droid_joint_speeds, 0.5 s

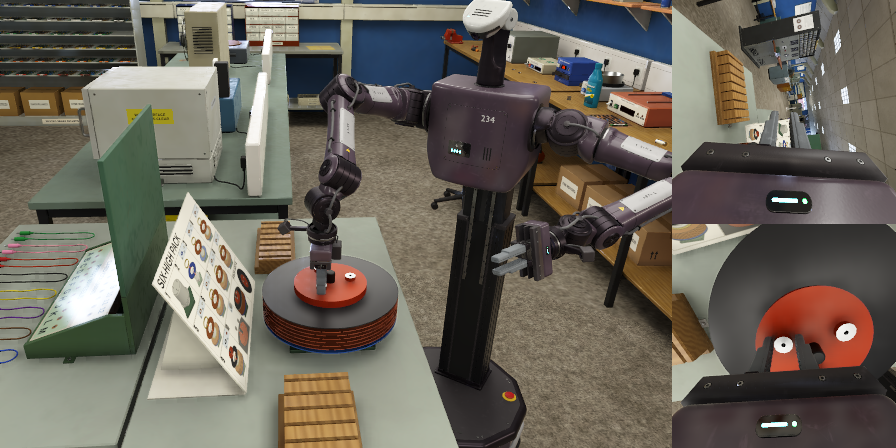R joints 108 13 -135 63 -60 33 -158, 619 -167 972, 0 0 -100, -87 -50 0, 31. L joints 36 81 -57 120 13 -9 149, 596 229 1142, 89 -44 -7, -6 -26 96, 16. Torso joints 778. Base. Camera 1569 449 1680, -77 -47 -44, -53 85 2

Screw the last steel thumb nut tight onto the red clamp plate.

[0.01, -0.01, -0.02, 0.00, 0.01, 0.01, -0.06, 1.00, 0.00, 0.00, 0.00, 0.00, 0.00, 0.00, 0.00, 0.86, 0.000, 0.000, 0.000, 0.000]
